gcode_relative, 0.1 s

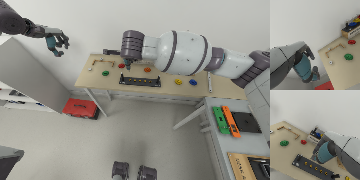R 638 113 149, 4 9 -99, 100 6 5, 0, tips 21 46 153, 25 68 155, 9 55 84. L 639 490 206, 1 1 -100, -100 -5 -1, 18, tips 24 -31 133, 26 -85 136, 9 -54 93. Base. Camera 205 10 576, 53 8 -84, 15 -99 0

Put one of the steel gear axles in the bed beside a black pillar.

T1 G91 G1 X0.2 Y-0.2 Z-13.7 A0.0 B0.0 C0.0 S0.1
T2 G91 G1 X0.0 Y0.0 Z0.0 A0.0 B0.0 C0.0 S17.8
